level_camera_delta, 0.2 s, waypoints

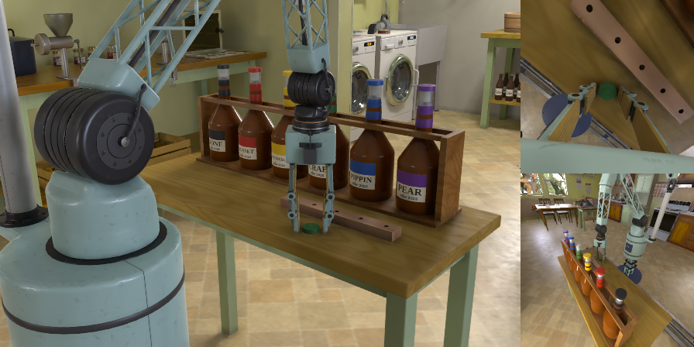R 112 559 1292, 0 100 0, 99 0 -12, 58. Camera 586, -1 32 95, 100 3 0

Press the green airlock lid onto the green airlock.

R500500500500500500460
